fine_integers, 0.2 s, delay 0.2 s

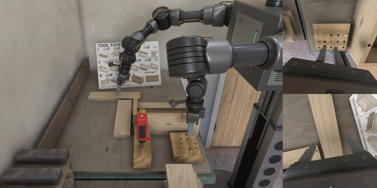R 671 -329 81, 30 -1 -95, -4 -100 0, 98. L 344 143 138, 0 0 -100, -27 -96 0, 23. Base. Camera 585 860 741, -4 -86 -51, -100 4 1
67098,-32920,8069,30973,-644,4782,9771,34390,14274,13794,31093,-4214,8,2312,0,0,0

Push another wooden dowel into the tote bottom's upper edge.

67072,-32927,8035,30970,-639,4782,9771,30994,16543,10228,31078,-4352,-7,2312,-2,0,0
